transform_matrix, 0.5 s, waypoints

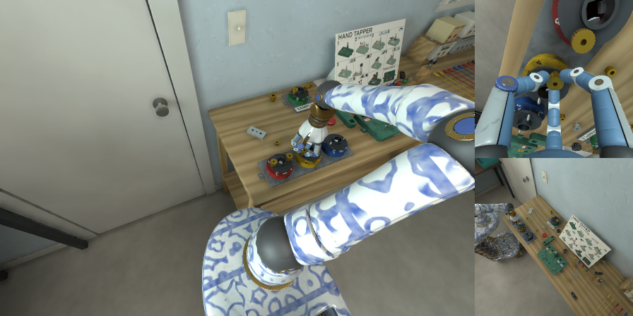R 333 -279 79, 0 -1 -100, 100 -2 0, 19, tips 0 -16 145, 16 8 146, -16 9 145. Base. Head -22 55. Camera 7 124 675, 53 -21 -82, -37 -93 0
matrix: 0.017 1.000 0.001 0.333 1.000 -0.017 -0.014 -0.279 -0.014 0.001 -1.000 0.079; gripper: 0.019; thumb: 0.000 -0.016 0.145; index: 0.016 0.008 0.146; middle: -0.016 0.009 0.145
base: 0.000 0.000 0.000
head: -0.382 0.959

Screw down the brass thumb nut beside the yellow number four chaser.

matrix: 0.899 0.437 0.004 0.332 0.437 -0.899 -0.013 -0.276 -0.002 0.013 -1.000 0.080; gripper: 0.004; thumb: 0.000 -0.005 0.140; index: -0.001 0.001 0.136; middle: 0.001 0.000 0.136
base: 0.000 0.000 -0.001
